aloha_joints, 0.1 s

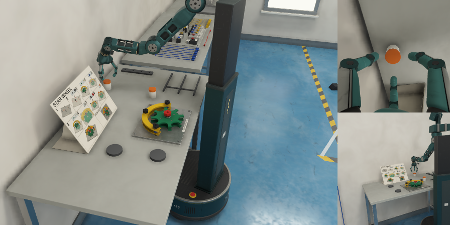R joints -23 35 60 -29 -68 -131, 593 167 102, -1 0 -100, -93 36 1, 77, tips 0 -47 153, 41 23 152, -41 23 152. Torso joints 820. Base. Camera -635 1573 1053, 40 -73 -56, -87 -49 2
[-0.405, 0.610, 1.054, -0.503, -1.181, -2.286, 0.52, 0.000, -0.047, 0.153, 0.041, 0.023, 0.152, -0.041, 0.023, 0.152, 0.820, 0.000, 0.000, 0.000]

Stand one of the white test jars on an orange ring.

[-0.405, 0.611, 1.037, -0.516, -1.165, -2.269, 0.52, 0.000, -0.047, 0.152, 0.041, 0.024, 0.152, -0.040, 0.024, 0.152, 0.820, 0.000, 0.000, 0.000]
